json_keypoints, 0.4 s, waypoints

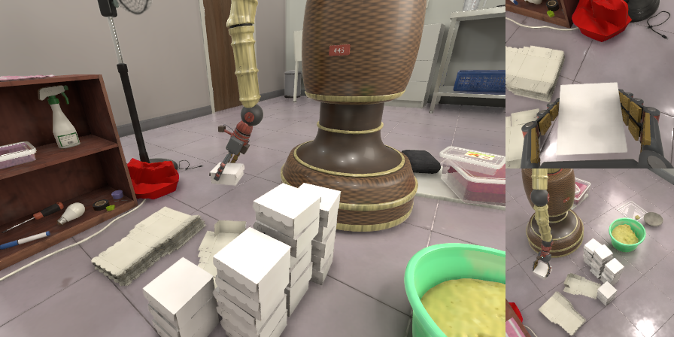R 329 -403 162, 17 -48 -86, -94 -33 0, 106. Camera 1010 257 590, -73 -54 -41, -58 82 -5
{"arm": {"points": [309.5, -345.9, 266.0, 388.9, -382.0, 162.2, 269.8, -423.9, 162.5]}}

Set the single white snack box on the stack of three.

{"arm": {"points": [426.3, -278.7, 313.0, 511.3, -297.3, 209.4, 405.1, -363.2, 209.5]}}
